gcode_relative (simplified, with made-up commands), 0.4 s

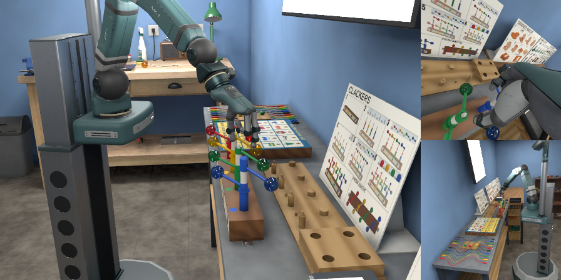R 537 -314 207, 5 2 -100, 78 -62 2, 37, tips 15 11 125, 15 83 126, 6 44 75. Base. Camera 657 -1295 541, -19 93 -32, 98 19 -2

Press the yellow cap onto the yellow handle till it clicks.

G91 G1 X-14.1 Y95.7 Z1.1 A-1.2 B1.5 C10.3 S25.3
M100 (thumb) 0.5 5.3 -1.0
M100 (index) 0.6 -9.9 -1.2
M100 (middle) 0.1 -0.1 -1.1
